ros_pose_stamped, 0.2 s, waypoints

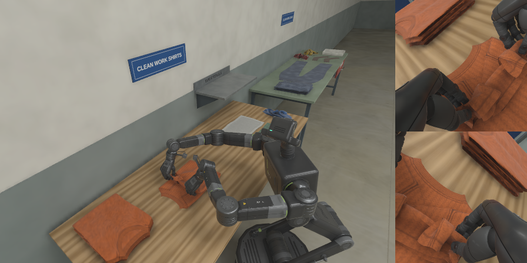R 660 -217 54, -13 -16 -98, 63 75 -21, 4, tips 15 32 125, 21 51 126, 4 51 125, -13 48 122, -27 50 110. L 535 -105 54, -4 -34 -94, -89 -41 18, 4, tips 16 -32 125, 22 -51 126, 4 -51 126, -12 -48 122, -28 -48 109. Base. Camera 503 842 1045, -2 -85 -53, -100 6 -5
right_pose: {position: {x: 0.6604, y: -0.2170, z: 0.0538}, orientation: {x: -0.341, y: -0.934, z: 0.099, w: 0.036}}
right_gripper: {position: 0.0044}
right_thumb: {thumb_x: 0.0146, thumb_y: 0.0317, thumb_z: 0.1249}
right_index: {index_x: 0.0209, index_y: 0.0509, index_z: 0.1258}
right_middle: {middle_x: 0.0036, middle_y: 0.0514, middle_z: 0.1254}
right_ring: {ring_x: -0.0131, ring_y: 0.0480, ring_z: 0.1215}
right_little: {little_x: -0.0272, little_y: 0.0495, little_z: 0.1096}
left_pose: {position: {x: 0.5349, y: -0.1047, z: 0.0541}, orientation: {x: 0.837, y: -0.520, z: 0.073, w: 0.155}}
left_gripper: {position: 0.0039}
left_thumb: {thumb_x: 0.0157, thumb_y: -0.0321, thumb_z: 0.1252}
left_index: {index_x: 0.0215, index_y: -0.0510, index_z: 0.1257}
left_middle: {middle_x: 0.0038, middle_y: -0.0510, middle_z: 0.1257}
left_ring: {ring_x: -0.0123, ring_y: -0.0475, ring_z: 0.1216}
left_little: {little_x: -0.0280, little_y: -0.0484, little_z: 0.1088}
base: {forward: 0.0000, left: 0.0000, turn_left: 0.000}

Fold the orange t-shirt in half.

right_pose: {position: {x: 0.6605, y: -0.2175, z: 0.0552}, orientation: {x: -0.342, y: -0.935, z: 0.086, w: 0.031}}
right_gripper: {position: 0.0035}
right_thumb: {thumb_x: 0.0156, thumb_y: 0.0317, thumb_z: 0.1239}
right_index: {index_x: 0.0209, index_y: 0.0599, index_z: 0.1268}
right_middle: {middle_x: 0.0036, middle_y: 0.0635, middle_z: 0.1264}
right_ring: {ring_x: -0.0131, ring_y: 0.0580, ring_z: 0.1225}
right_little: {little_x: -0.0302, little_y: 0.0615, little_z: 0.1116}
left_pose: {position: {x: 0.5341, y: -0.1060, z: 0.0557}, orientation: {x: 0.838, y: -0.522, z: 0.075, w: 0.143}}
left_gripper: {position: 0.0030}
left_thumb: {thumb_x: 0.0158, thumb_y: -0.0311, thumb_z: 0.1242}
left_index: {index_x: 0.0215, index_y: -0.0600, index_z: 0.1267}
left_middle: {middle_x: 0.0038, middle_y: -0.0620, middle_z: 0.1267}
left_ring: {ring_x: -0.0143, ring_y: -0.0625, ring_z: 0.1236}
left_little: {little_x: -0.0310, little_y: -0.0624, little_z: 0.1118}
base: {forward: 0.0000, left: 0.0001, turn_left: 0.000}
